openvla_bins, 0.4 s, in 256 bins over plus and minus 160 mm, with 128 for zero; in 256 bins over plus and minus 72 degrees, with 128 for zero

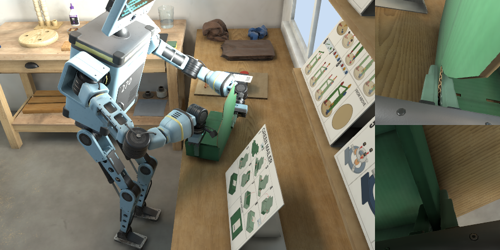R 46 123 1719, 2 82 56, -34 54 -77, 9. L 214 2 1857, -31 83 -46, -94 -19 28, 2. Base. Camera 1938, -4 -81 -58

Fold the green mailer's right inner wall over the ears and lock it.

128 138 135 128 128 128 16 128 128 128 128 128 128 1 128 128 128
